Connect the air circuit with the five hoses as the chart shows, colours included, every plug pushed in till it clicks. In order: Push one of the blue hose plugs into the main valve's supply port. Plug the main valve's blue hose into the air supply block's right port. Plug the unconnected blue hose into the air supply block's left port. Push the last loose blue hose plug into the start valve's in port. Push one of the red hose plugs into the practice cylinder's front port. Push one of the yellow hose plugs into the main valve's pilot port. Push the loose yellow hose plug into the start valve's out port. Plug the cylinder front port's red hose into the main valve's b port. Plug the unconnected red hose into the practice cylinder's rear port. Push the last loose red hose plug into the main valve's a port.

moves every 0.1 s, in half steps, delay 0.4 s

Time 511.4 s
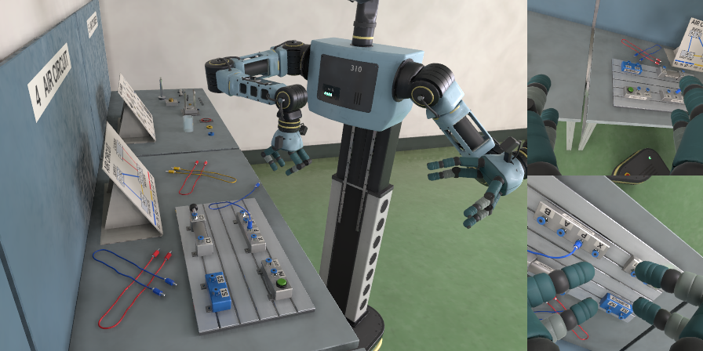C526 R519622503499600498579500439029t519477609i519523609m481523609r481477609e469567561 L597591423410543491477472593112t519566631i519434631m481434631r481566631e659605493

R496504536505498495500
R490508572512496491500
R483516609518494486500
R479520629522492483500
R477526638524492483500
R477530638526492483500
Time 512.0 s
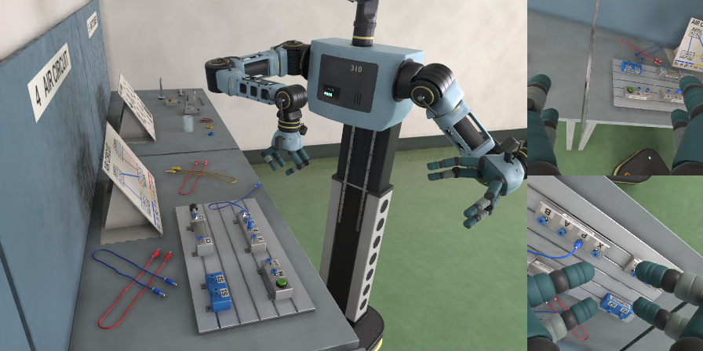C526 R519623504499600499579500439029t519477609i519523609m481523609r481477609e468567561 L597591423410543491477472593112t519566631i519434631m481434631r481566631e659605493

R477536638526492483500
R477540638528492484500
R477542638529492482500
R475546636528492484500
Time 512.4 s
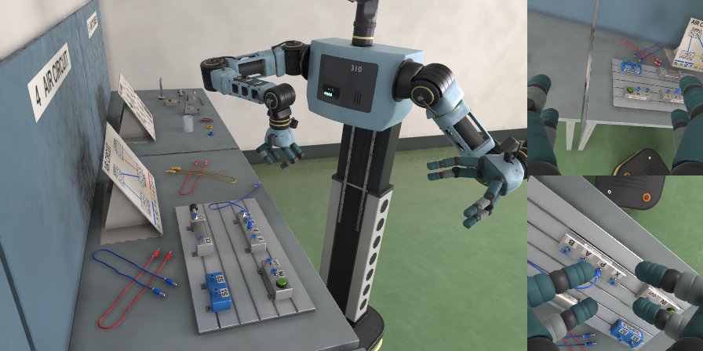C526 R516626523508599510582499442029t519477609i519523609m481523609r481477609e463570577 L597590423410543491477472593112t519566631i519434631m481434631r481566631e659605493

R474550633528492484500
R474554633528490484500e518494592
R474558632530490484500e519492580
R475562628530490484500
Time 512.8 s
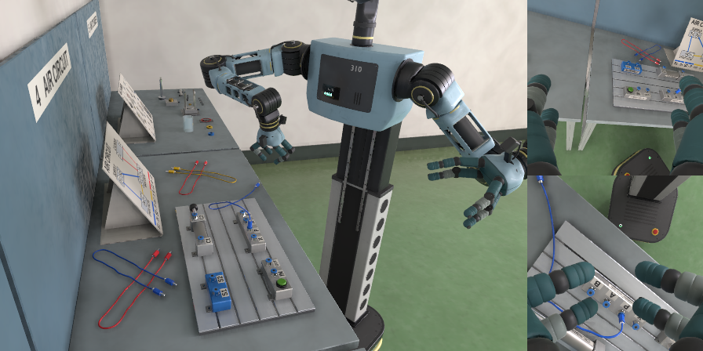C526 R512633549518595526584499446029t519477609i519523609m481523609r481477609e462571601 L597591423410543491477472593112t519566631i519434631m481434631r481566631e659605492

R473568625532490485500
R474572621532490485500
R473580617535490483500
R475588611537488484500
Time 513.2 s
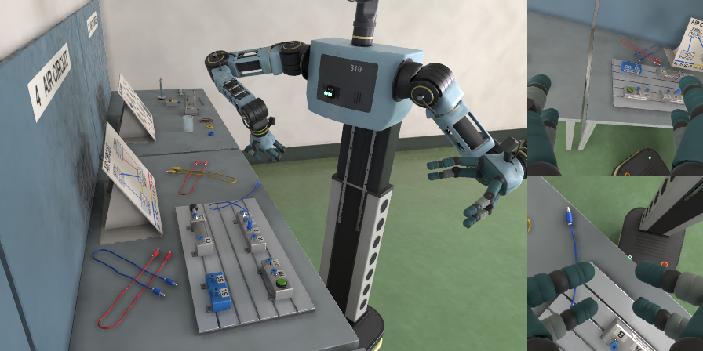C526 R508641568524589540587499450029t519477609i519523609m481523609r481477609e464571613 L597590423410543491477472593112t519566631i519434631m481434631r481566631e659605492

R476600597539488482500
R479604581541486483500
R485598556538488484500
R490580533531488489500
